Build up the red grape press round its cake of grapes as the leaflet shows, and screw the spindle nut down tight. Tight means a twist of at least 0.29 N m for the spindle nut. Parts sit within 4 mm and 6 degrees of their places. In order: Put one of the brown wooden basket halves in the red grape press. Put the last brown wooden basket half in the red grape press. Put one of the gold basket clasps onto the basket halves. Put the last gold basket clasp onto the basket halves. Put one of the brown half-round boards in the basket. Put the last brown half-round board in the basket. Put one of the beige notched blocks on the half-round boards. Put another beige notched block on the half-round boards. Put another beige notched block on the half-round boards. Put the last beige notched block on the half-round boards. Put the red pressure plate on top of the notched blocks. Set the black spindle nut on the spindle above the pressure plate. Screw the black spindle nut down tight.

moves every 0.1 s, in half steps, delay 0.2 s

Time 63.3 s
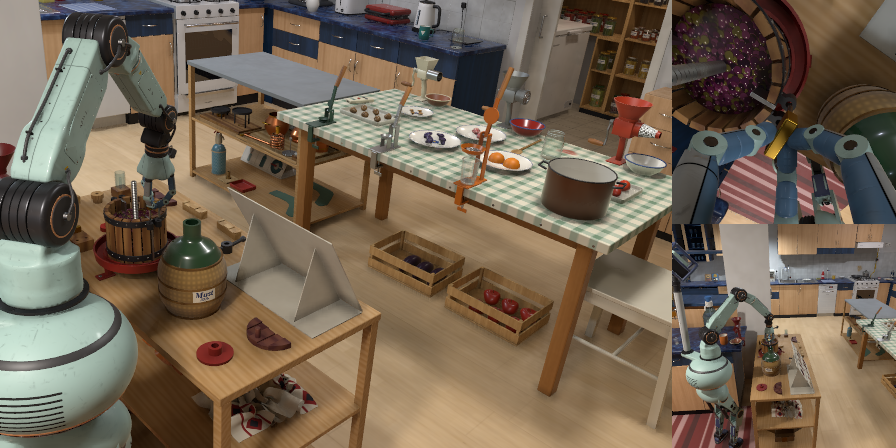C526 R395691650491599506572511431008t500484646i507507643m493507643e388571583

R498510500
R500512500500502500500
R500512500
R500510500
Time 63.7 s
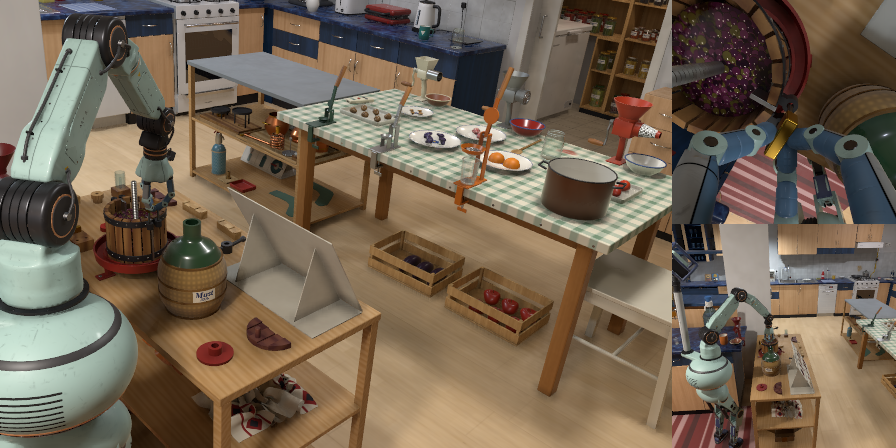C526 R394693650492599506571510430008t500484646i507507643m493507643e388572584

R500510500
R500512500
R500510500
R500510500
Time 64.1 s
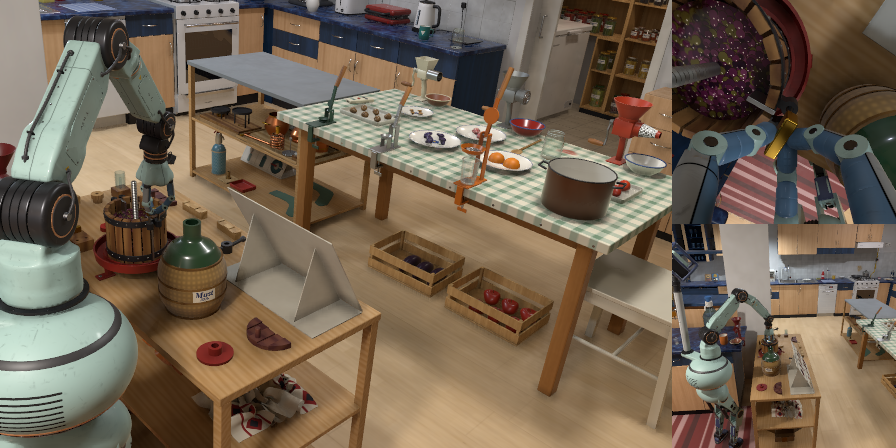C526 R394696650492599506571510430008t500484646i507507643m493507643e388573585

R500510500
R500510500
R500510500
R500512500
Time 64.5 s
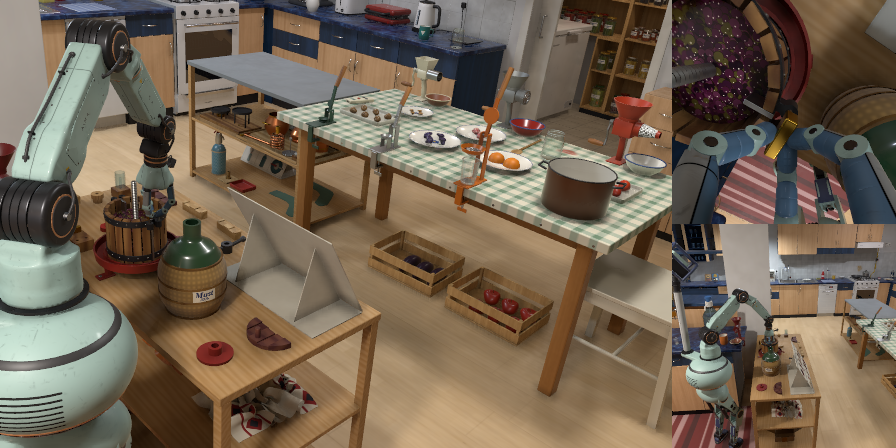C526 R394698650492599506571510430008t500484646i507507643m493507643e388574586

R500512500
R500510500
R500510500i495494496m504493496
R500500500
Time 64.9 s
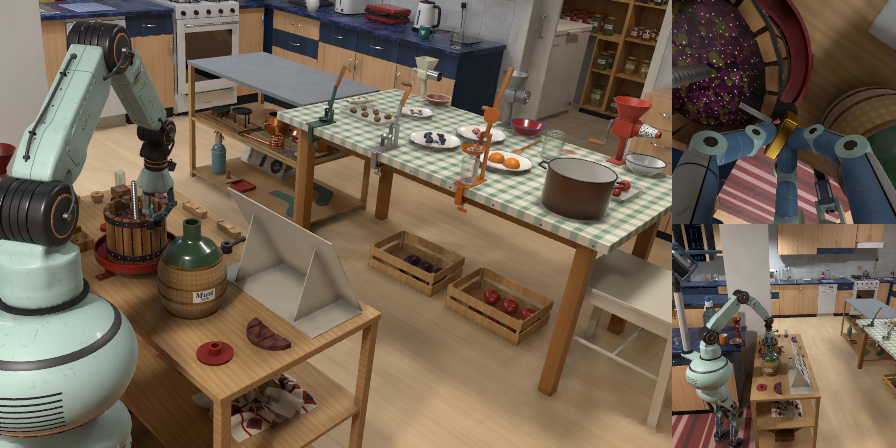C526 R394701650492599506571510430008t500484646i507507643m493507643e389575588

R500498500
hold
hold
hold
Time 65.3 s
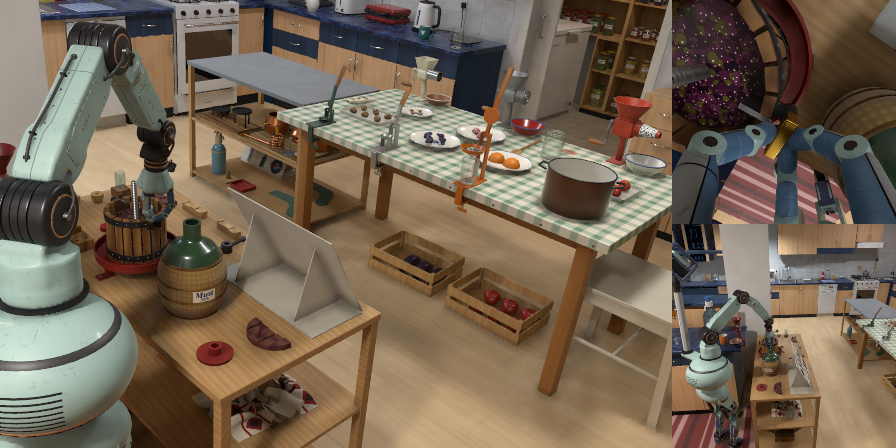C526 R394701650492599506571510430008t500484646i507507643m493507643e389576588

hold
R500498498i496494497m504494497
R500496498t500507497i499496499m501496499
Rt500500499i506500501m494500501
R500496500t500493500i512504503m487504503
R500496498t500492501i513505504m486504504
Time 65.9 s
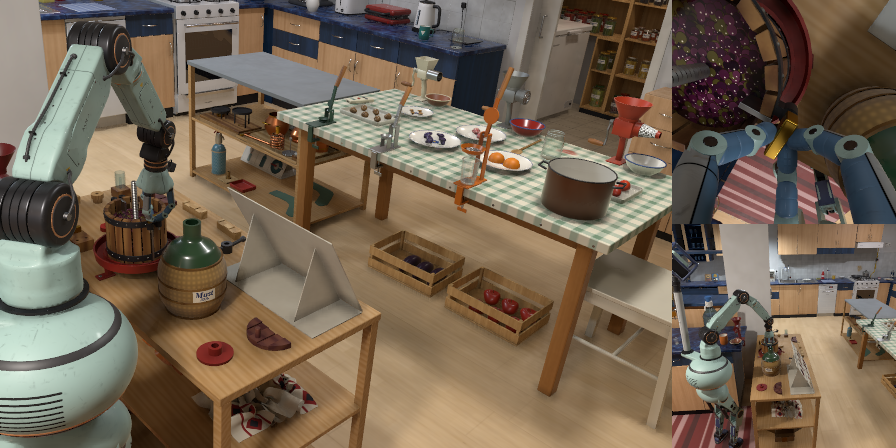C526 R394701650492599506571510430008t500484646i507507643m493507643e389575587

R500496498i511504503m488504503
R500496500i505502501m495502501
R500494500m499501500
R500490500
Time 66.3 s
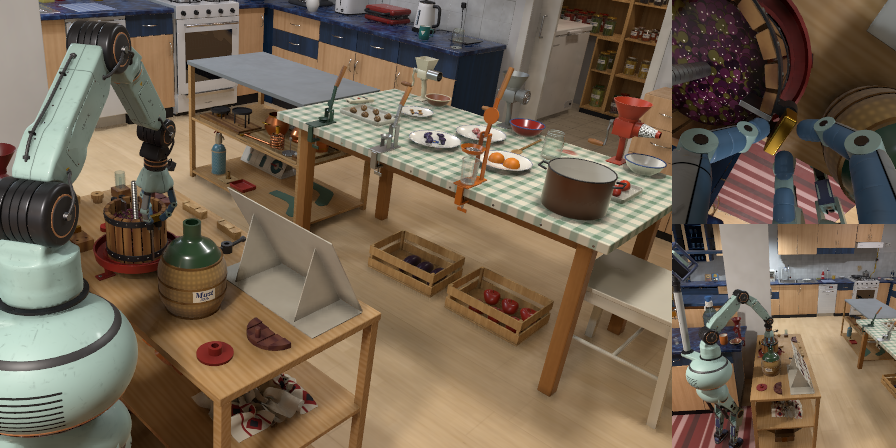C526 R394700650492599506571510430032t500476647i521512647m479512647e389575587

R500486500t500501500
R500486500i499500500
R500486500
hold
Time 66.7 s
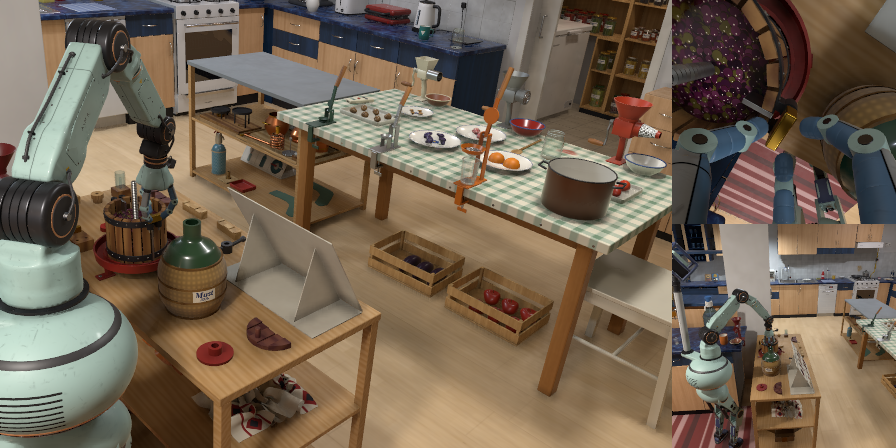C526 R394698650492599506571510430033t500476647i521512647m479512647e388574586

hold
hold
R495488497500498500500
R484476489500496500500
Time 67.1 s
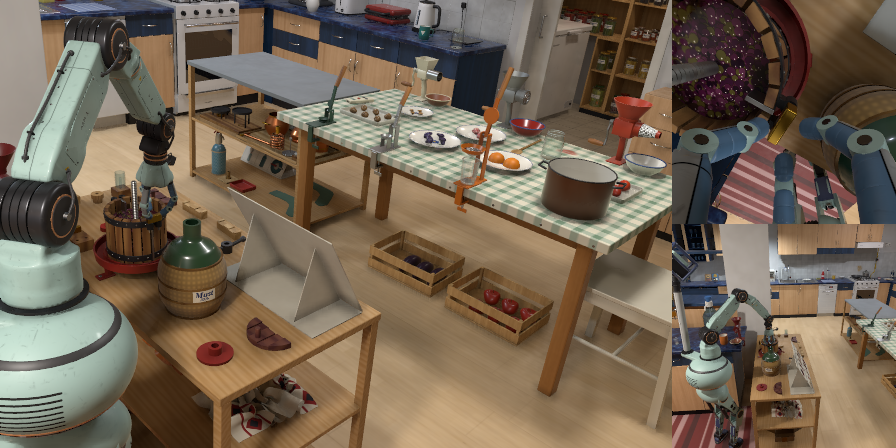C526 R394696650492599506571510430032t500476647i521512647m479512647e388573585

R464476475500492500500
R445478461500486500500
R427476449500482500500
R416474441500480500500
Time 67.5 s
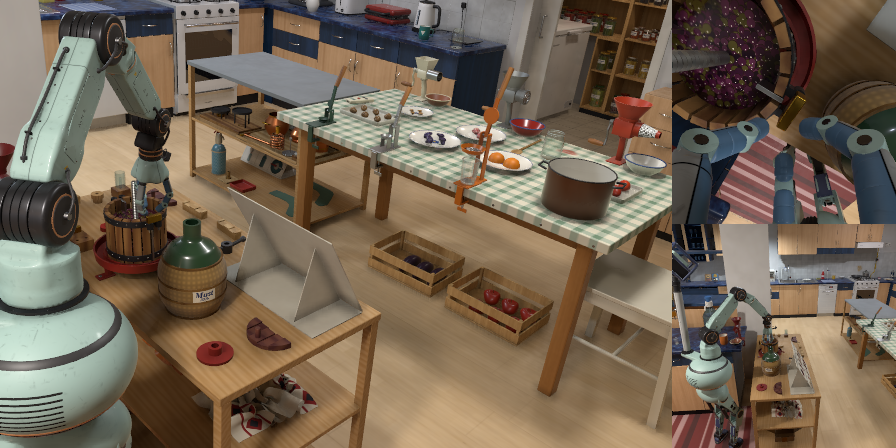C526 R390692647492599506573510432032t500476647i520512647m479512647e386569582

R412472438500478500500
R412472438498478502500
R419474443498480502500
R430476450498484502500
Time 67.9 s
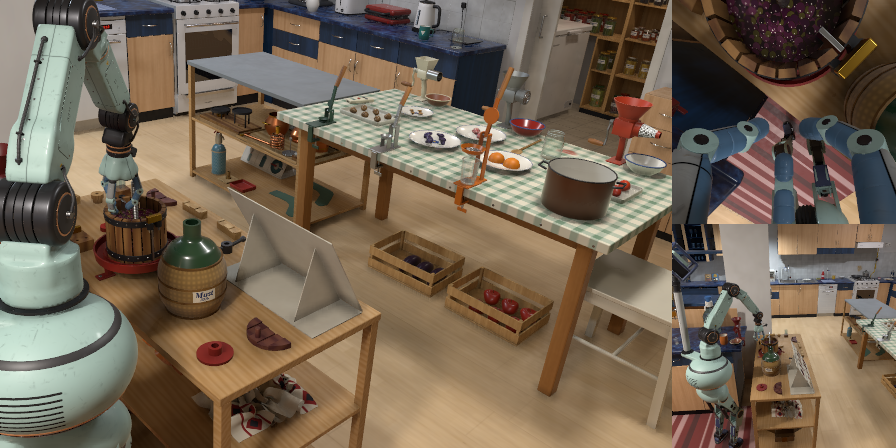C526 R373687634491599506582510444032t500476647i520512647m479512647e378560572

R448482463498488502500
R468490477500492500500
R485496491500496500500
hold
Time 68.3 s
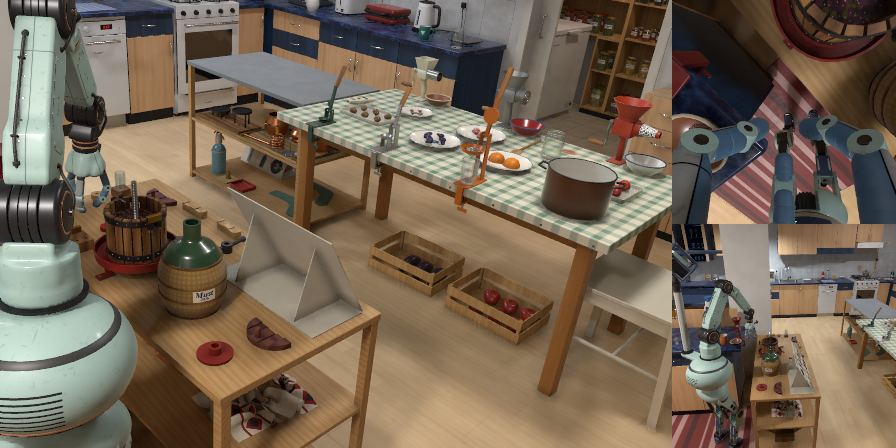C526 R358681623491599504589510455032t500476647i520512647m479512647e371554564

hold
hold
R500500500 B499499498
B494496493
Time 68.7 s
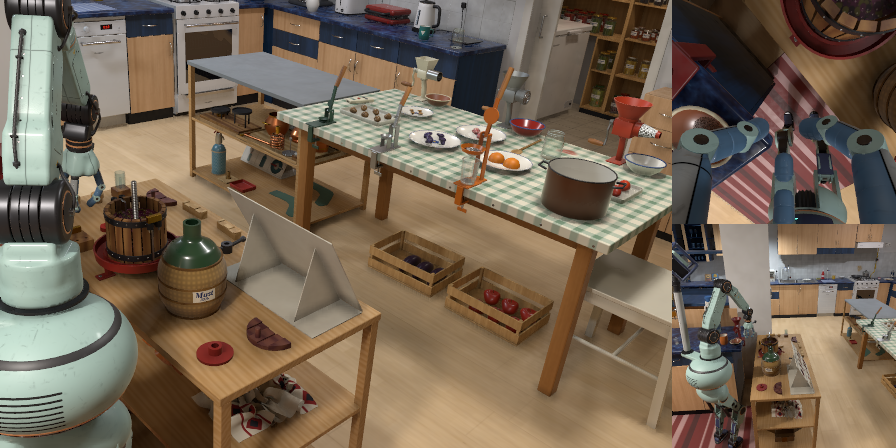C526 R356681622491599504590510457032t500476647i520512647m479512647e371554562

B487491486
B481486478
B475482471
B469479465
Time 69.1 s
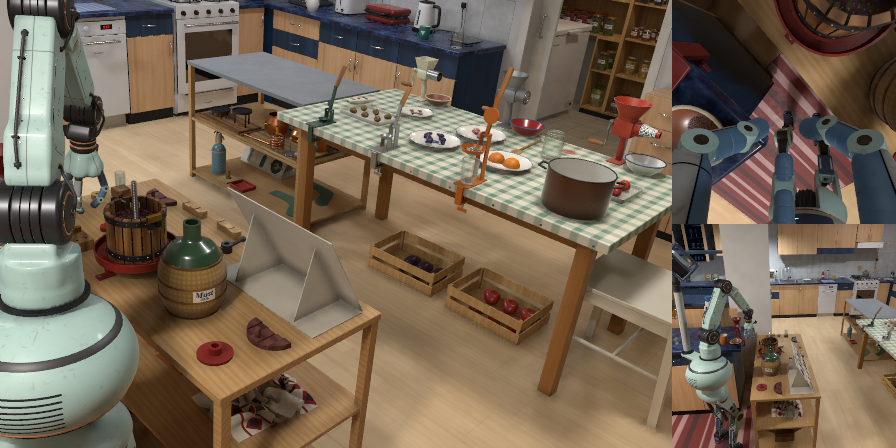C526 R362681620491600504588510454032t500476647i520512647m479512647e377554559

B463476459
B459473453
B456470449
B452468446
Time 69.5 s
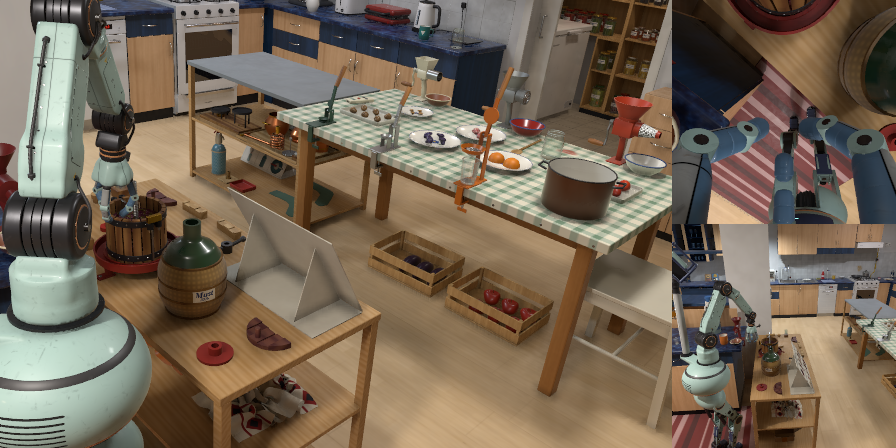C526 R386681608491599505582510444032t500476647i520512647m479512647e395554545

B450468444
B448467442
B448466440
B449467442
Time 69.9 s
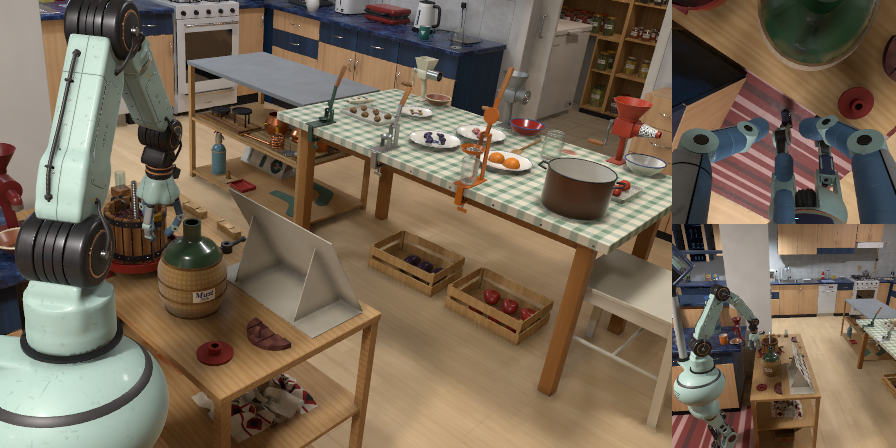C526 R420681587492599506572510431032t500476647i520512647m479512647e418554522

B450468444
B452469446
B455470448
B459472453
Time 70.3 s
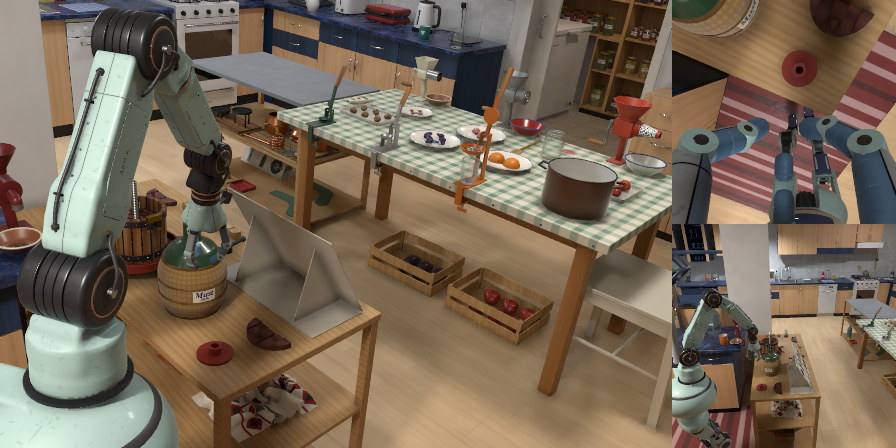C526 R447681562493599508560510421032t500476647i520512647m479512647e432554502

B463475458
B468479464
B474482470
B480486477
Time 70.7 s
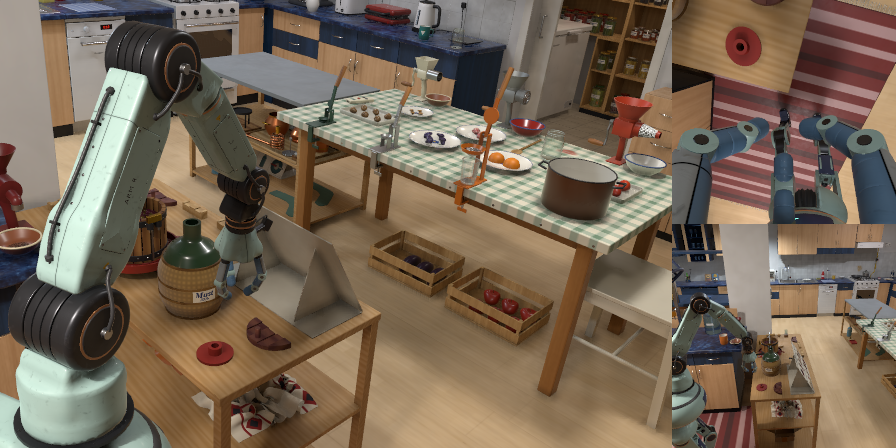C526 R468681535494599509547511413032t500476647i520512647m479512647e445554478

B487491484
B493495491
B499498498
B504498501
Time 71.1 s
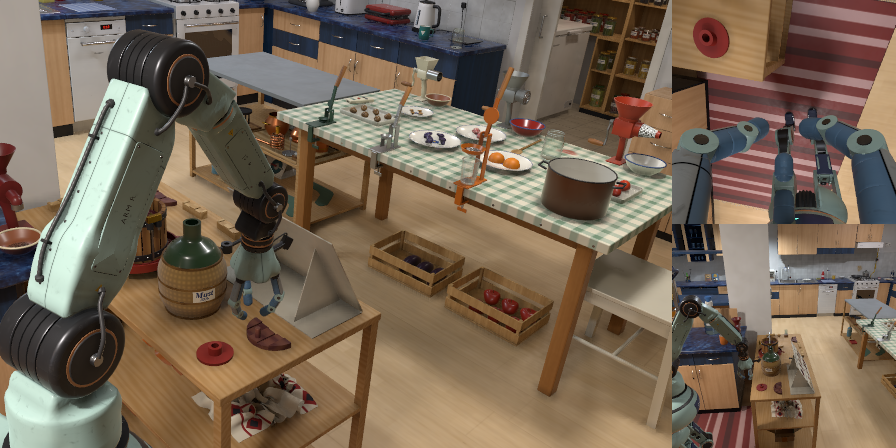C526 R477681519495599509540511409032t500476647i520512647m479512647e450554464

B508495502
B511492502
B514489502
B518487502
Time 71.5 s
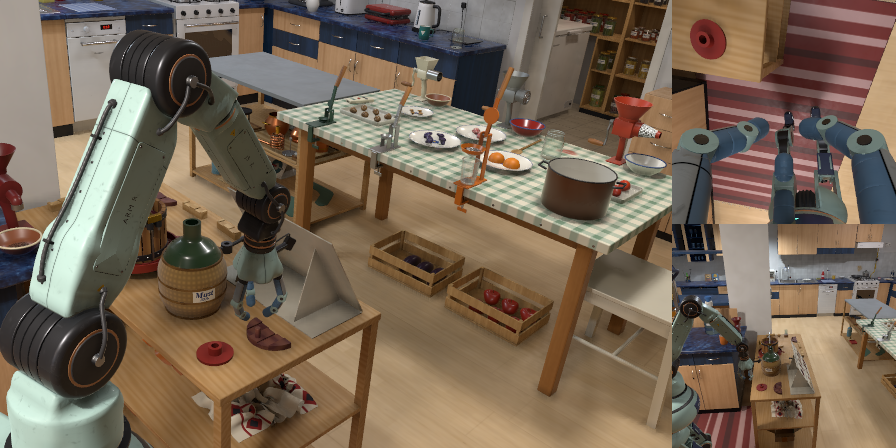C526 R478681521495599509541510409032t500476647i520512647m479512647e452554465

B522485503
B526482504
B529480504
B531478504
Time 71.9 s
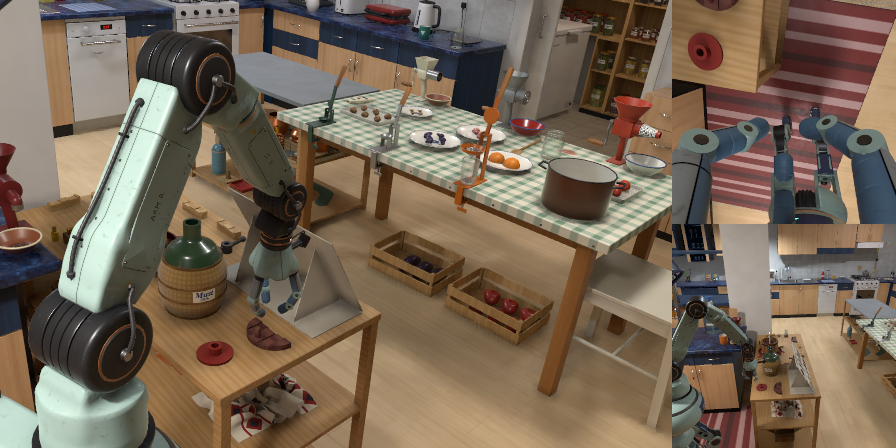C526 R486681525495599509541510410032t500476647i520512647m479512647e460554470

B535476505
B538473506
B541471506
B543470506
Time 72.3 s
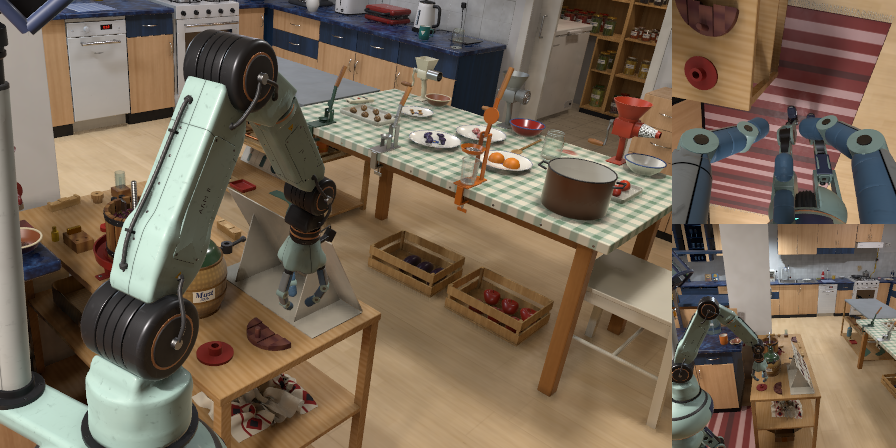C526 R500681533495599509543510410032t500476647i520512647m479512647e474554478

B546469506
B548467507
B550465507
B552464508
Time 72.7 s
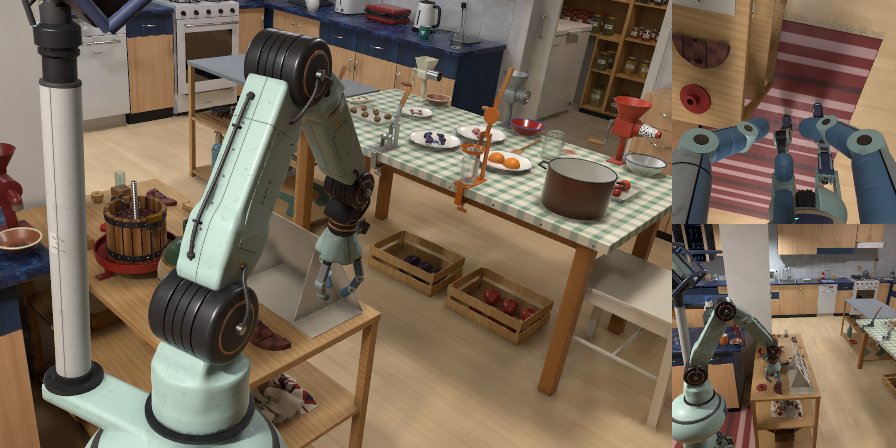C526 R521681547495599509544510411032t500476647i520512647m479512647e499554493

B552464508
B554463508
B555462507
B556462508
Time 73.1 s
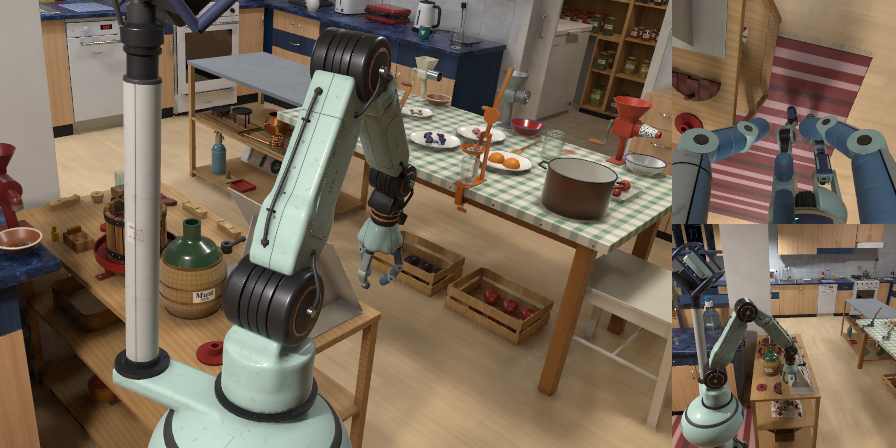C526 R543681562495599509547510412032t500476647i520512647m479512647e523554508

B556462508
B556461508
B556461508
B557461508
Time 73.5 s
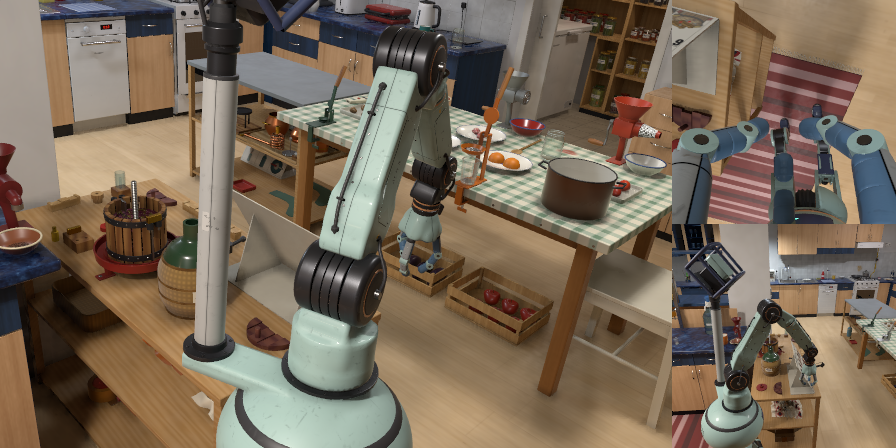C526 R564681577494599509548510413032t500476647i520512647m479512647e542554520

B555462508
B554463508
B554463508
B552464508
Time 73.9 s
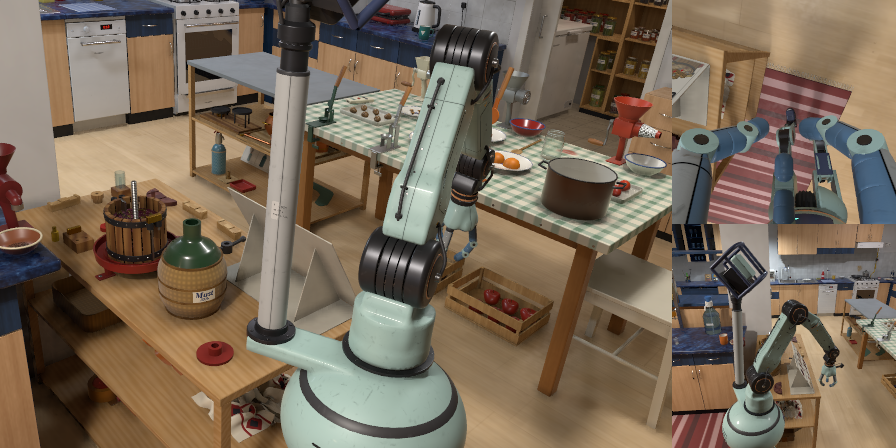C526 R587681594494599508551510414032t500476647i520512647m479512647e566554536

B551465507
B549466507
B547467507
B545469507
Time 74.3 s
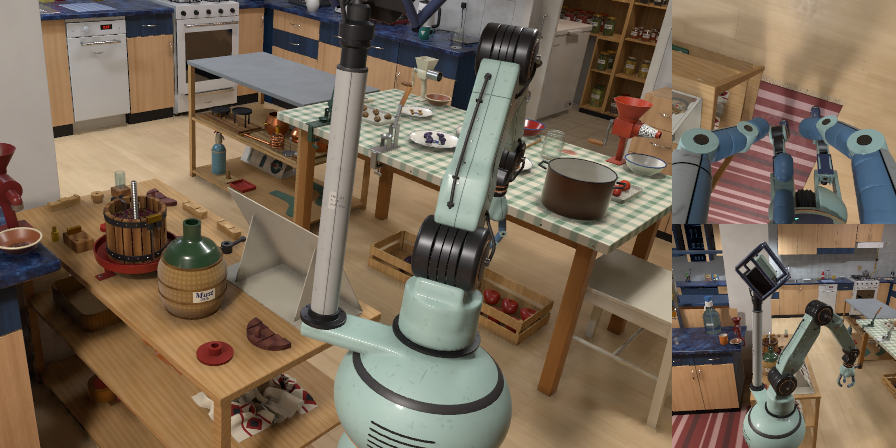C526 R608681611494599508553510416032t500476647i520512647m479512647e589554553

B543470506
B541472506
B538474505
B534476505
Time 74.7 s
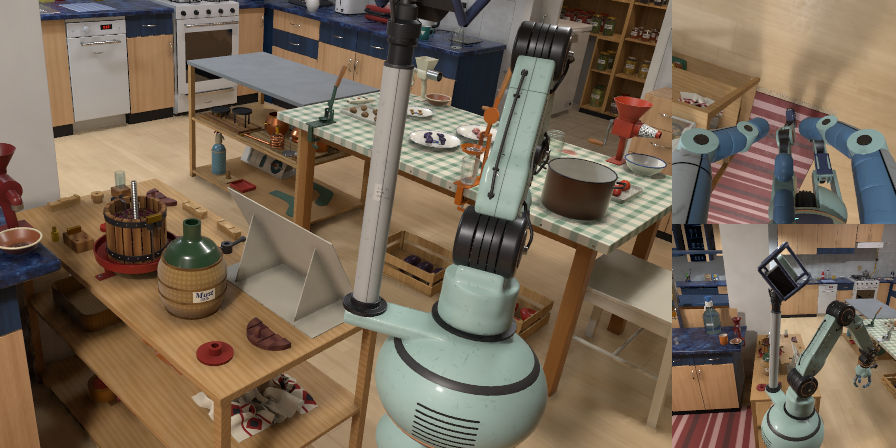C526 R626681626494599508554510417032t500476647i520512647m479512647e608554567

B531478504
B528481504
B525483504
B521485503
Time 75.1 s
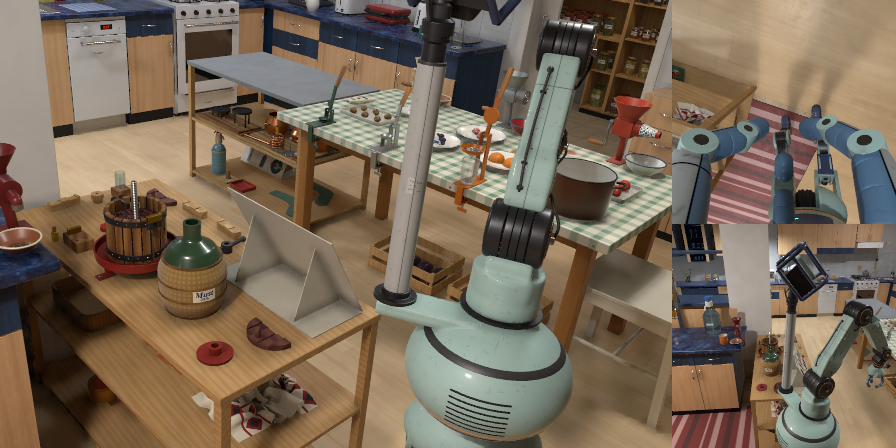C526 R641681638494599508556510418032t500476647i520512647m479512647e625554581

B517488502
B513491502
B510493502
B507495501
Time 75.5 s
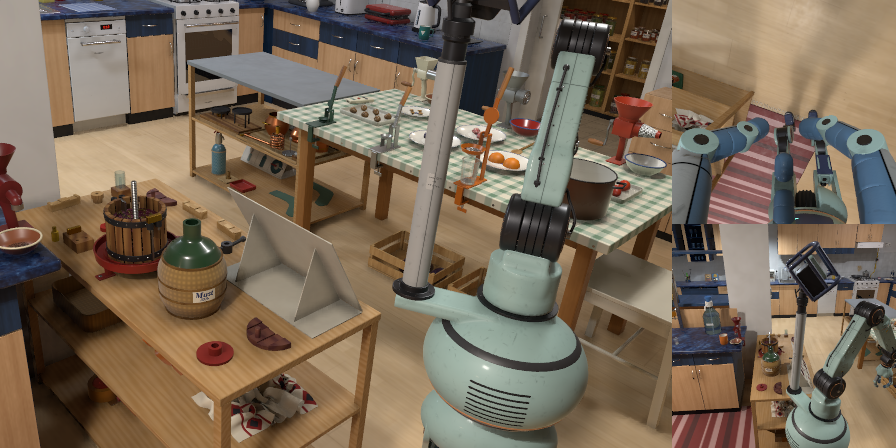C526 R649681645493599508556510418032t500476647i520512647m479512647e633554587

hold
B502500501
B505500504
B509499507
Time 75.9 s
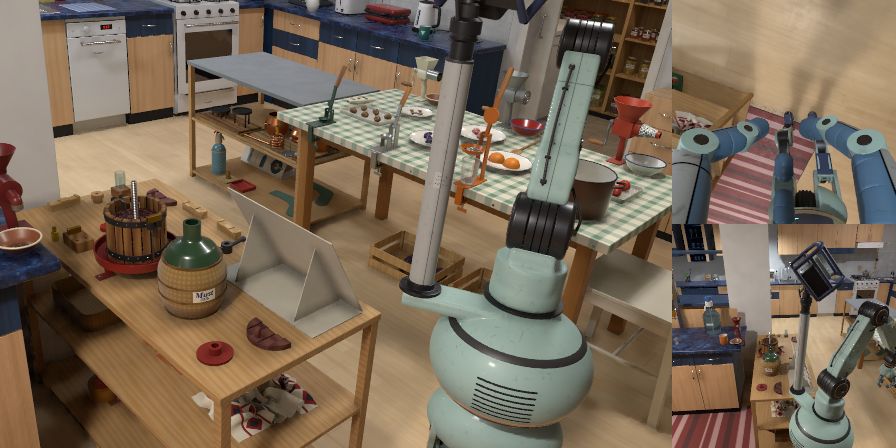C526 R651681647493599508557510418032t500476647i520512647m479512647e634554588

B514498510
B518498513
B522498516
B526497519
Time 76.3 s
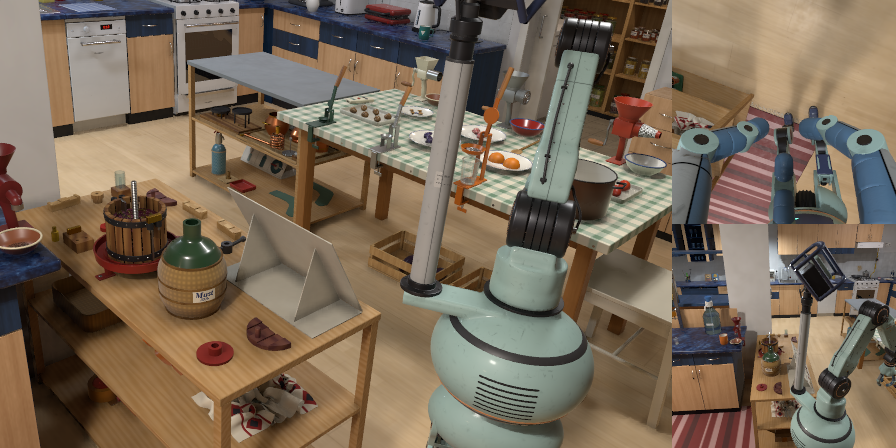C526 R650681651493599508558510419032t500476647i520512647m479512647e635554592

B530497522
B534497525
B537496527
B540496529
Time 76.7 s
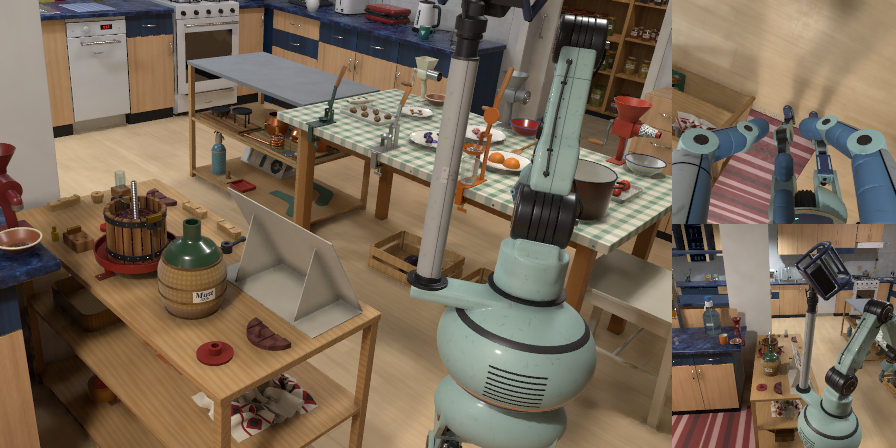C526 R648681663493599507563510423032t500476647i520512647m479512647e636554603

B544496532
B547496535
B550496537
B553496539
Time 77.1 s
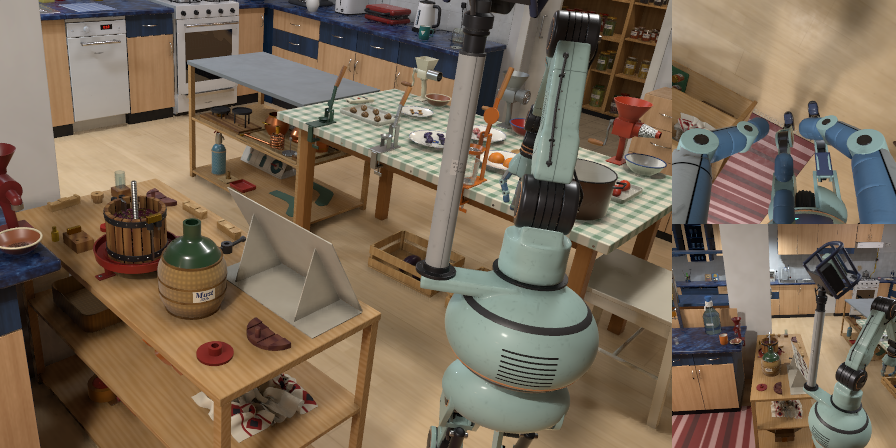C526 R644681682492599507569510429032t500476647i520512647m479512647e638554621

B556495541
B559495543
B561495544
B563496546
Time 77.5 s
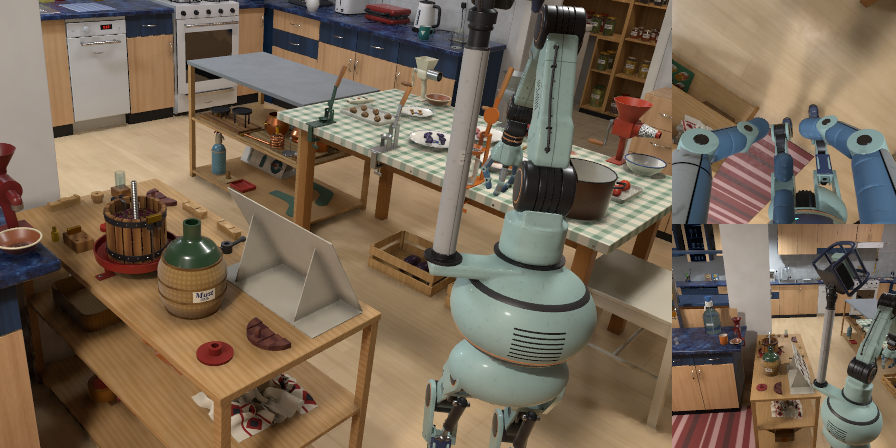C526 R636681706492599506578510438032t500476647i520512647m479512647e637554645

B565496548
B567495549
B568495550
B570495551
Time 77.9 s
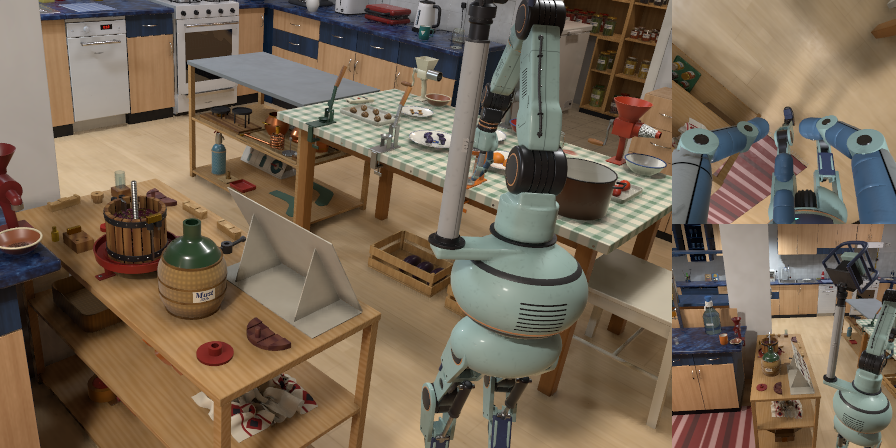C526 R622681733491599505586510449032t500476647i520512647m479512647e632554673

B571495552
B572495552
B574495554
B574495554
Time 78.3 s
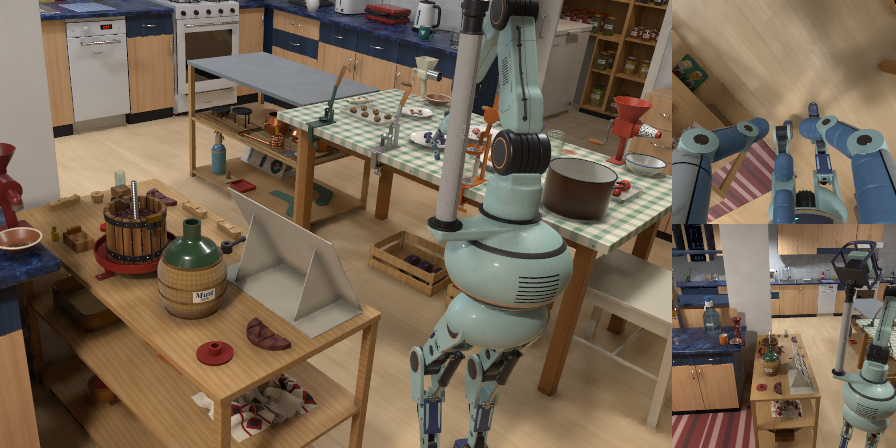C526 R603681761490599503592510463032t500476647i520512647m479512647e622554702

B574495554
B574495554
B573495554
B573495554
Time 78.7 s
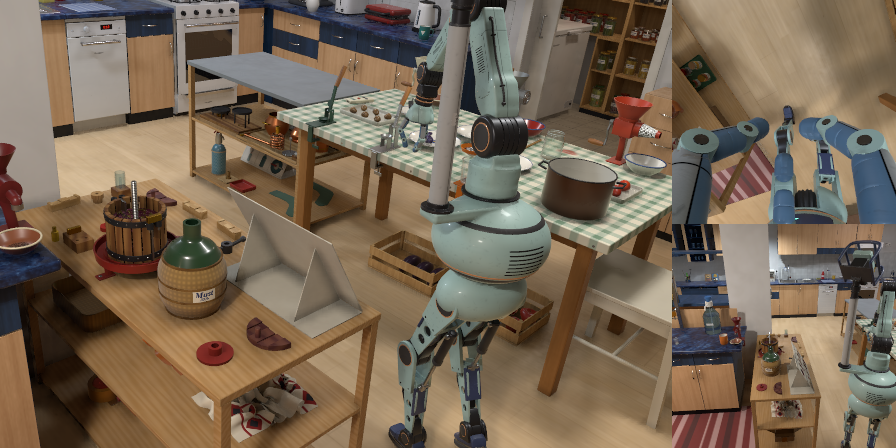C526 R575681789490599501598510481032t500476647i520512647m479512647e602554739

B573495554
B573495553
B572495552
B569495551
